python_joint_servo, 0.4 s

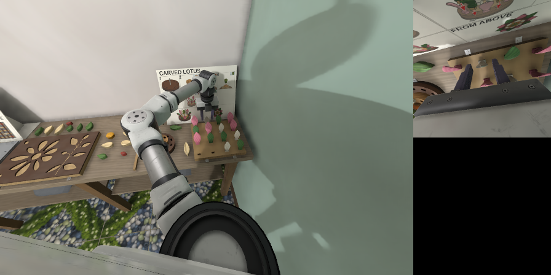R joints -49 93 91 78 87 89 133, 836 106 872, 1 0 -100, 31 -95 0, 44. Torso joints 602. Base. Camera 247 13 1390, 64 10 -76, 16 -99 0
arm.servo_j([-0.859, 1.620, 1.595, 1.365, 1.523, 1.548, 2.324])
arm.gripper.move(0.044)
torso.move(0.602)
base.move(0.000, 0.000, 0.000)

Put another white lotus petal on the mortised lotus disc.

arm.servo_j([-0.861, 1.602, 1.611, 1.365, 1.531, 1.536, 2.326])
arm.gripper.move(0.027)
